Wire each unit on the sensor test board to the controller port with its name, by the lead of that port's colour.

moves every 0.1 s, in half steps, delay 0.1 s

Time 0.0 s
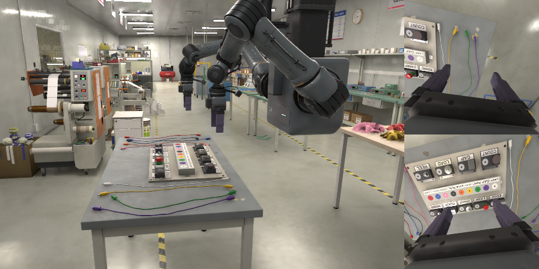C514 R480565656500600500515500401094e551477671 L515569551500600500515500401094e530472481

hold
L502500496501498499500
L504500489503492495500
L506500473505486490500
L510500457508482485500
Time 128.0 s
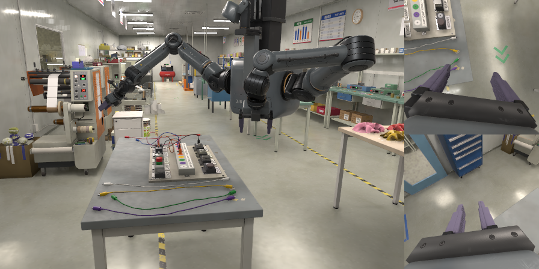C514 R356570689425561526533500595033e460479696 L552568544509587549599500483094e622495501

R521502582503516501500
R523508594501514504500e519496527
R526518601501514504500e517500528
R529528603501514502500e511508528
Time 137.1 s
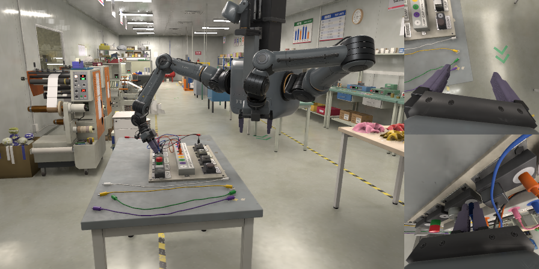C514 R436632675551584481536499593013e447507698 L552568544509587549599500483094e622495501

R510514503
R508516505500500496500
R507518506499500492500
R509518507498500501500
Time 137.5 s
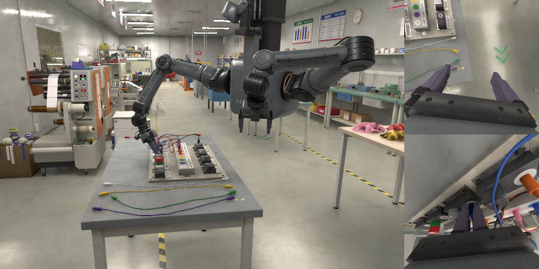C514 R436633675553582480536500593013e447509697 L552568544509587549599500483094e622495501

R511522506500500511500
R511524506507500512500
R513528506512502510500
R512528508508502505500
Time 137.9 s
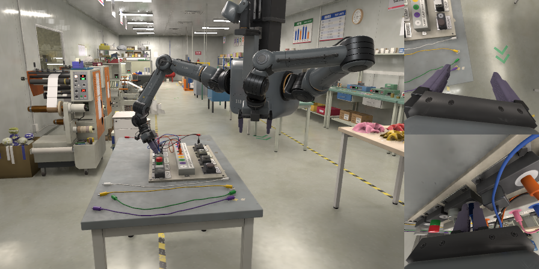C514 R436633675550584480536501593013e448508699 L551568544509587549599500483094e622495501

R511526506502500499500
R506512504
R500500500
R500496500502500506500
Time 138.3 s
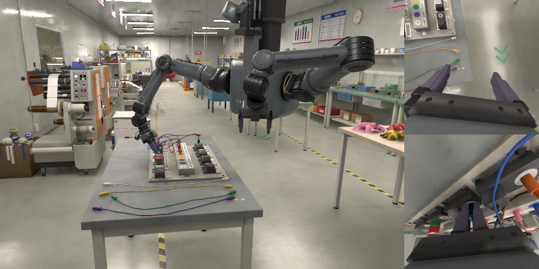C514 R436633675550584481536500593013e448508698 L552568544509587549599500483094e622495501

hold
hold
R498496501
R498496501499500498511
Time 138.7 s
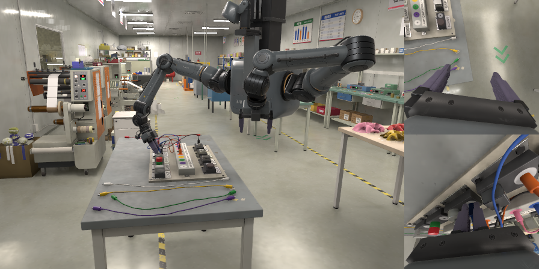C514 R436633675548585481536500593013e448507699 L552568544509587549599500483094e622495501

R500498500
R500500500
hold
R500502500
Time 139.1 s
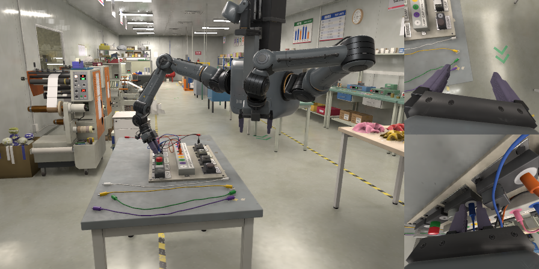C514 R436633675549585481536500593024e448507699 L552568544509587549599500483094e622495501

hold
hold
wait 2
R498490501500500500503
R493478503
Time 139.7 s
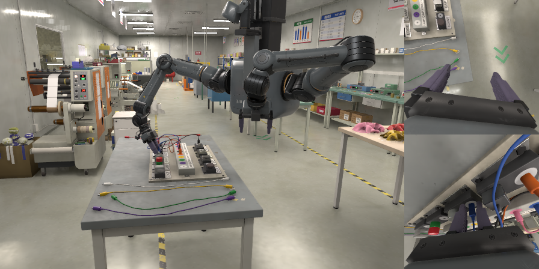C514 R436633675549585481536500593024e448507699 L552568544509587549599500483094e622495501

R487460505
R483442506
R483424511503502501500
R485416516508504503500
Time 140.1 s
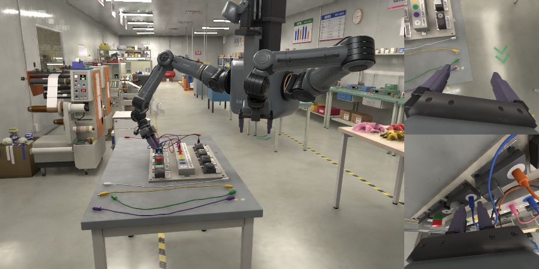C514 R433622677549585481536500593027e451498699 L552568544509587549599500483094e622495501

R488418530514508508500
R492426546517514511500
R496446563520518514500
R500464577523518515500
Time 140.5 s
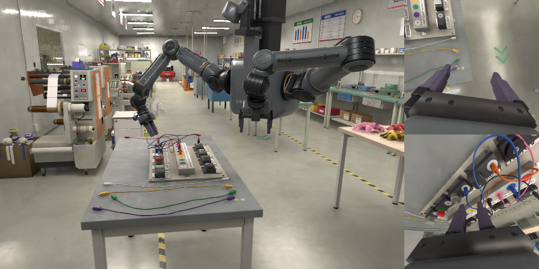C514 R431605685541590487545493589027e461483702 L552568544509587549599500483094e622495501

R503482593523518515500
R503494604523518515500e528474511
R505500607523518515500e523480509
R503502608523516515500
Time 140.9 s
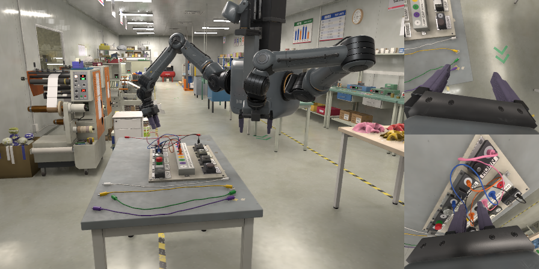C514 R431601706529596498558484580027e468477705 L552568544509587549599500483094e622495501

R503502608523516515500
R504500610524518517500
R505500609524518517500
R505502609524518517500
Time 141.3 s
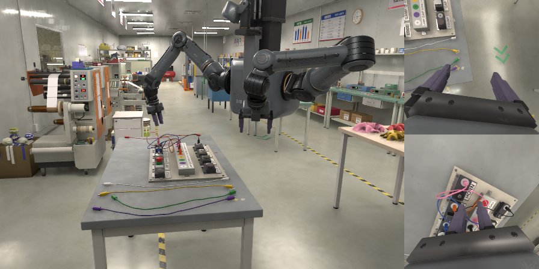C514 R432602730518598512570479568027e472476708 L552568544509587549599500483094e622495501

R505506607523518515500
R505510609523518515500
R505516609524518517500
R505524609522516517500
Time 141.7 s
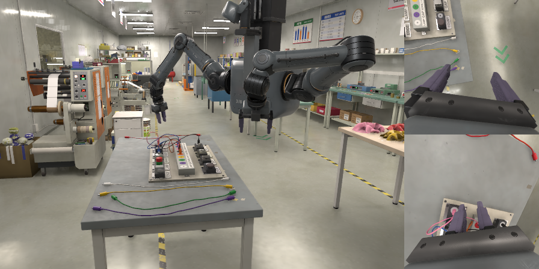C514 R433603755509596527582478553027e473480713 L552568544509587549599500483094e622495501

R505532607521516516500
R506540605523518515500
R504546601523518515500
R506550599521516516500
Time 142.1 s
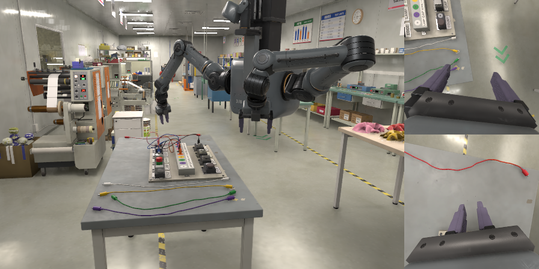C514 R435611779503591542590480538027e470491720 L552568544509587549599500483094e622495501

R506552599521516516500
R505554597521516516500
R507554596521516516500
R505554592523516515500
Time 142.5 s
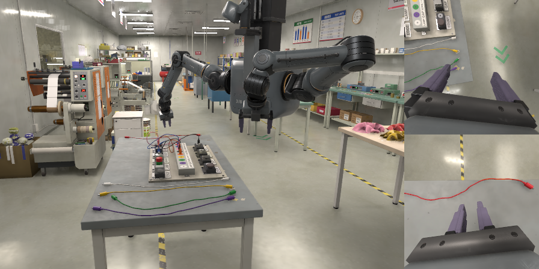C514 R436623801499583555596486523027e466508725 L552568544509587549599500483094e622495501

R505548580523516515500
R504542565523518515500
R502532549521516516500
R501526532518514514500
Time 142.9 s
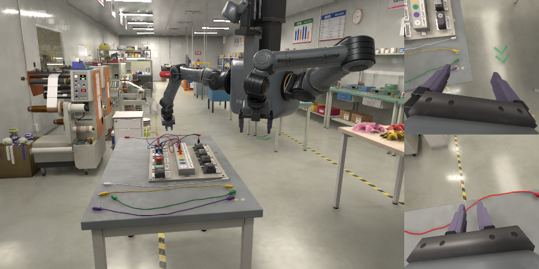C514 R437632818498573569599494509027e464527727 L552568544509587549599500483094e622495501

R502518516512510510500
R502512506506504504500
R501504502503502501500
hold
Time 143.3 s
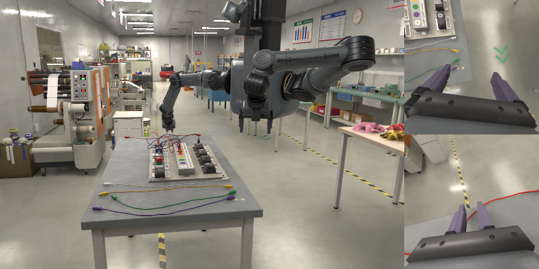C514 R437636821498567574600500503027e464532726 L552568544509587549599500483094e622495501

hold
R497508503
R493518505500498500500
R495526504
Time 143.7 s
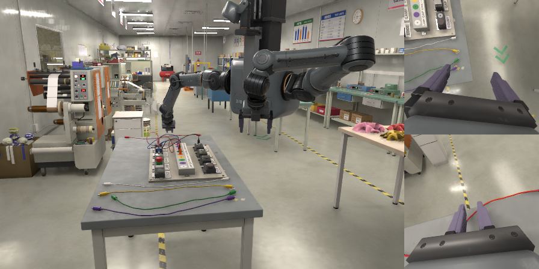C514 R437637821498567574600500503027e464535726 L552568544509587549599500483094e622495501

R499530503
R500526500
R499518498
R500510500
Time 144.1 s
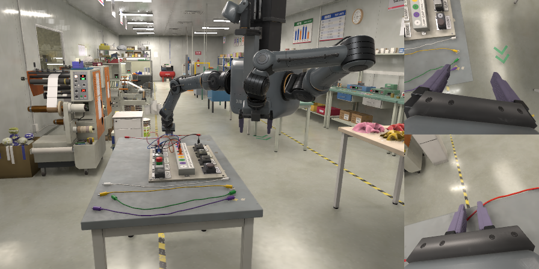C514 R436643822498567574600500503027e464541725 L552568544509587549599500483094e622495501

hold
hold
R500502500500500500473
hold
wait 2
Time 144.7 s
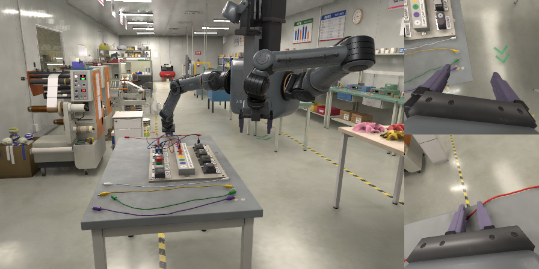C514 R436643822498567574600500503027e464541725 L552568544509587549599500483094e622495501

hold
hold
hold
hold
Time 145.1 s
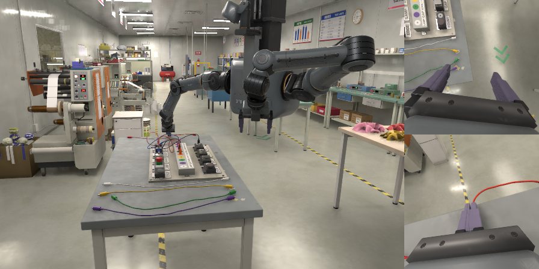C514 R436643822498567574600500503002e464541725 L552568544509587549599500483094e622495501

hold
hold
R504498494
R509496484
R512490470
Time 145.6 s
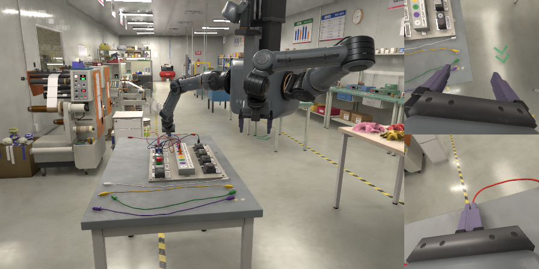C514 R437643821498567574600500503002e464539726 L552568544509587549599500483094e622495501

R516484458
R522486440
R531490424
R535496412
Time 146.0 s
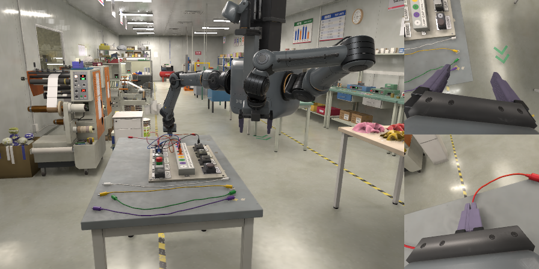C514 R441640809497567574600500503002e464526726 L552568544509587549599500483094e622495501

R537500407500502500500
R538500404
R539500401
R539504401
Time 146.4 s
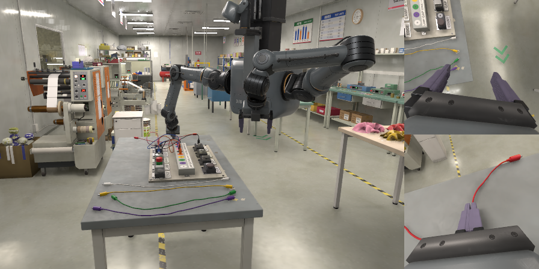C514 R450640788498567574600500503002e465519726 L552568544509587549599500483094e622495501

R538506404
R536508409
R533510419
R526512434
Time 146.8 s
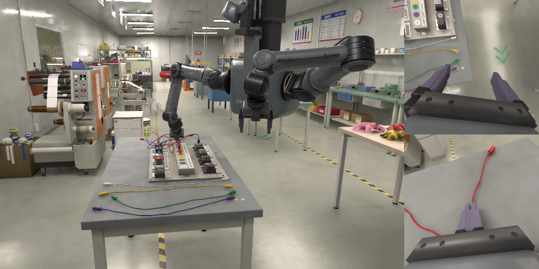C514 R458641767498567574600500503002e464520726 L552568544509587549599500483094e622495501

R519510450
R513506467
R509506477
R507508480
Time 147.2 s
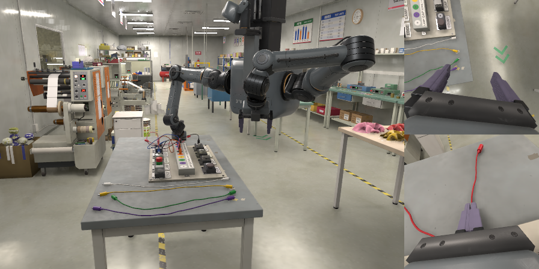C514 R461642759498567574600500503002e463523726 L552568544509587549599500483094e622495501

hold
hold
R505508481500500500526
hold
hold
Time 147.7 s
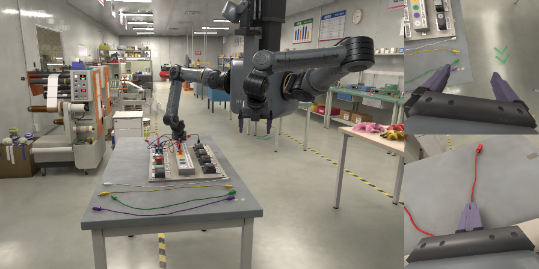C514 R461642759498567574600500502002e464522726 L552568544509587549599500483094e622495501

hold
hold
hold
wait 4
R505504481
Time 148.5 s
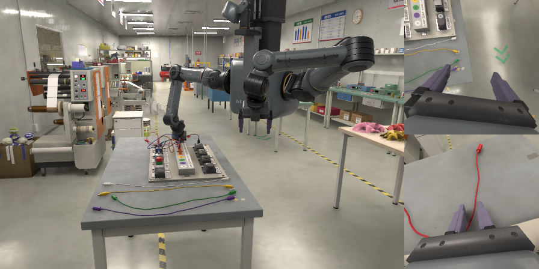C514 R461642759498567574600500502028e464522726 L552568544509587549599500483094e622495501

R505492481
R504474483
R502456493
R498450505
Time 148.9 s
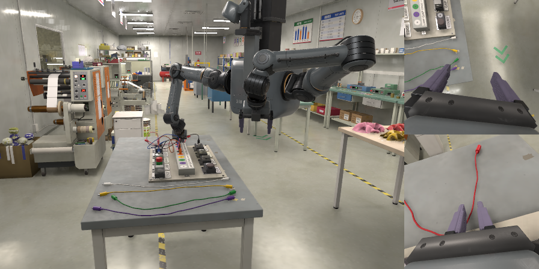C514 R462636756498568574600500503028e465517726 L552568543509587549599500483094e622495501

R498460505
R502478499
R502492499
hold
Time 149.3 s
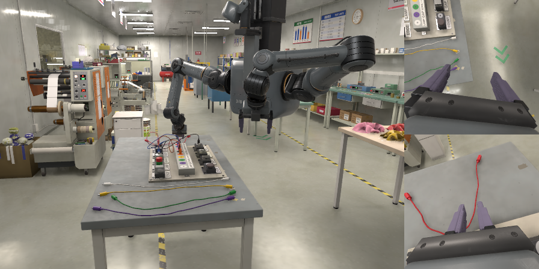C514 R462630756498567574600500502028e466512726 L552568544509587549599500483094e622495501

hold
hold
R493488503500494500505
R481470507500488500500e517468506
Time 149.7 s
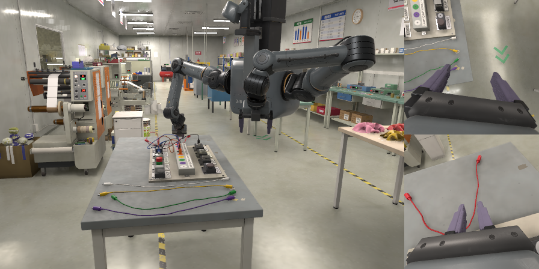C514 R461629757497567574600500504028e467511726 L552568544509587549599500483094e622495501

R467446515500484500500
R454428520497480499500
R441418525497478499500
R433418528498478501500
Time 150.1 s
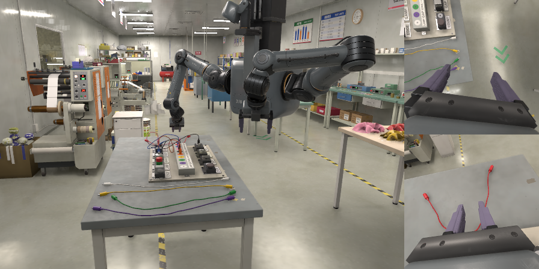C514 R452615761487568572598500518033e475495726 L552568544509587549599500483094e622495501

R426426530500478500500
R417442534499480498500
R407470538497478499500
R404498539498476501500
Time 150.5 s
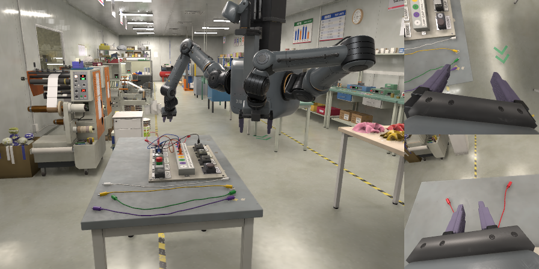C514 R433602768476569568594499534033e481485725 L552568544509587549599500483094e622495501

R408526540498478501500
R413550535498478501500
R420568533500478500500
R430580529499480498500
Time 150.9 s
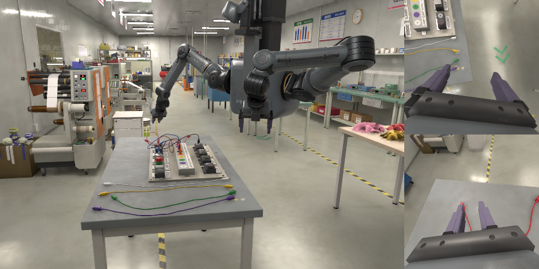C514 R413611777465569563587500550033e474496726 L552568544509587549599500483094e622495501

R438588524497478499500
R447592518498478501500
R461586515500478500500
R473576508500480500500
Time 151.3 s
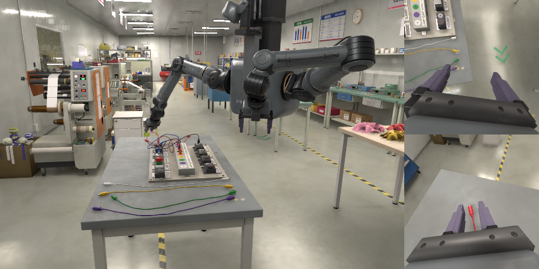C514 R401630781455570555577499563033e466514727 L552568544509587549599500483094e622495501

R486554503498486501500
R498534501
R500516500
R502506499500500500500
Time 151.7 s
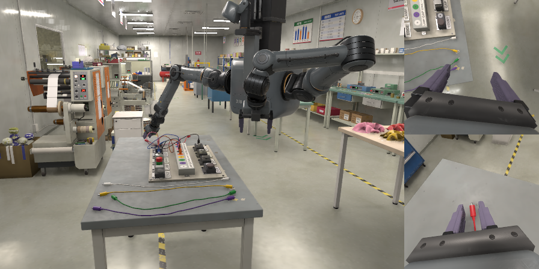C514 R399638782452571552573500568033e464522726 L552568544509587549599500483094e622495501

hold
hold
R501516497500502500500
R501528497500504500500
R501528497
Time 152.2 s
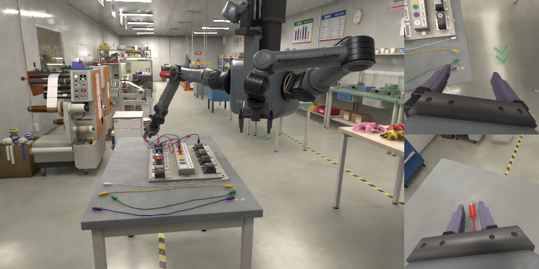C514 R399640782452571552574500567033e464525726 L552568544509587549599500483094e622495501

R500518500
R500510500
hold
hold
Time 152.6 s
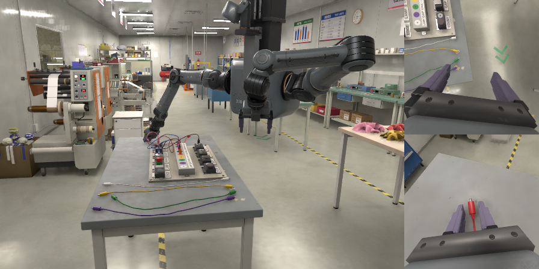C514 R399643781453570553574500567033e463527726 L552568544509587549599500483094e622495501

R500502500500500500467
hold
hold
hold
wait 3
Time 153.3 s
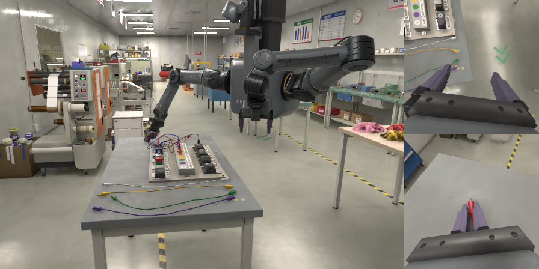C514 R399643781453570553574500567013e463527726 L552568544509587549599500483094e622495501

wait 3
R502496499
R506488498497500497500
R512476491493498492500
R521464481488498485500
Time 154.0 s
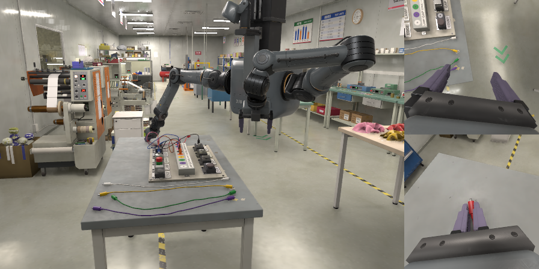C514 R400642781454572552574500567013e464523726 L552568544509587549599500483094e622495501

R535450469484496480500
R549440460481496477500
R559434454480496476500e537404501
R565432447480496476500
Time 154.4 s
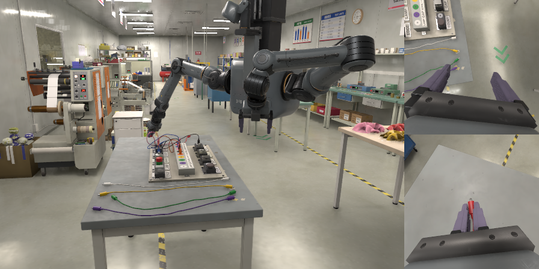C514 R409630774464584541572497569013e470504726 L552568544509587549599500483094e622495501

R568432444481496477500
R568434442481496477500
R571438441481496477500
R573442440481494477500
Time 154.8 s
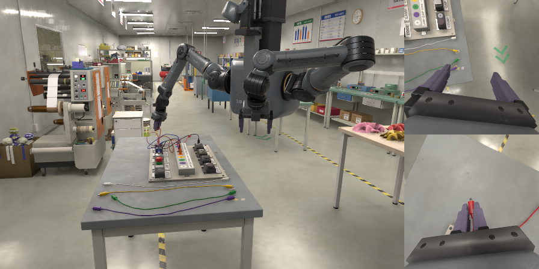C514 R424615761478594528569495572013e479484723 L552568544509587549599500483094e622495501

R578448436480494476500
R582456434480496476500
R585468431479496474500
R586478428477496473500
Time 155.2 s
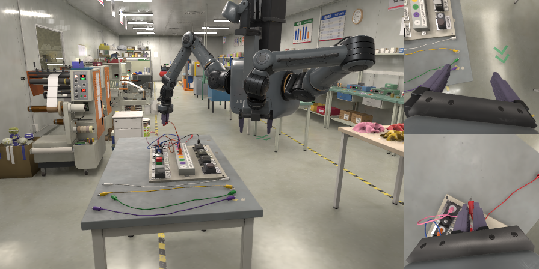C514 R441604747494599513566494575013e487472717 L552568544509587549599500483094e622495501

R586488428477496473500
R589496430477494474500
R590500427477494474500
R588500428479496472500
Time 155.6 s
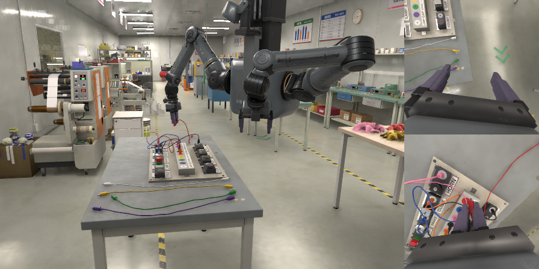C514 R461602731513599497561495579013e490467714 L552568544509587549599500483094e622495501

R587498430479496472500
R585496431477494474500
R586498433477494474500
R582500434479496472500
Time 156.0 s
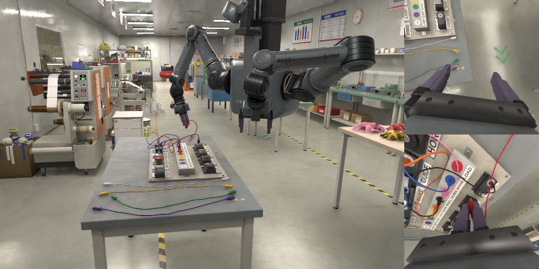C514 R480601716533593481557496582013e490466713 L552568544509587549599500483094e622495501

R570506443479496474500
R557516454477494474500
R545532466479496474500
R531550475483496477500
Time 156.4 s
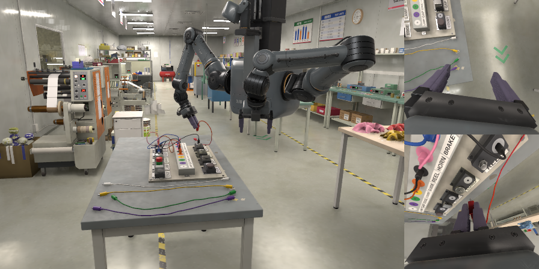C514 R495604704552580469553499585013e482474717 L552568544509587549599500483094e622495501

R518566485488496485500
R508574493493498492500
R502570499
R501560502
